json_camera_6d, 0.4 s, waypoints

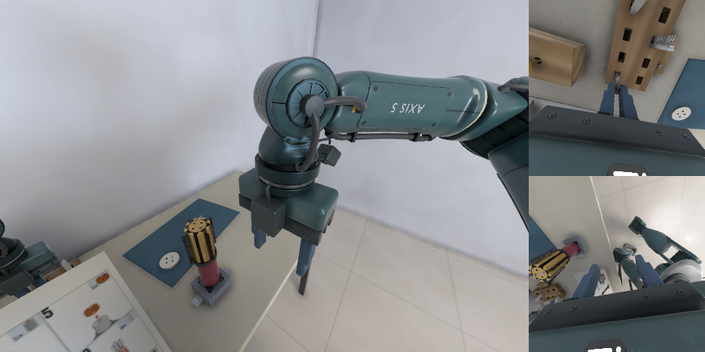R 23 112 263, -1 87 49, 80 30 -52, 64. L -502 274 399, 0 87 50, 53 -42 73, 10. Base. Head -9 29. Camera 530, 0 -87 -49
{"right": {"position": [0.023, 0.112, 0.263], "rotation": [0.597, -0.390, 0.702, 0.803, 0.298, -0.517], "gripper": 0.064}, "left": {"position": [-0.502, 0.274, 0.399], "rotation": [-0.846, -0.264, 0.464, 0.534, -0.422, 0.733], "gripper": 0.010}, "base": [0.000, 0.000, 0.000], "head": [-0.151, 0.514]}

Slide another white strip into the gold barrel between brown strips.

{"right": {"position": [0.023, 0.112, 0.263], "rotation": [0.596, -0.391, 0.701, 0.803, 0.298, -0.517], "gripper": 0.064}, "left": {"position": [-0.500, 0.238, 0.379], "rotation": [-0.846, -0.264, 0.464, 0.534, -0.422, 0.733], "gripper": 0.000}, "base": [0.000, 0.000, 0.000], "head": [-0.151, 0.514]}
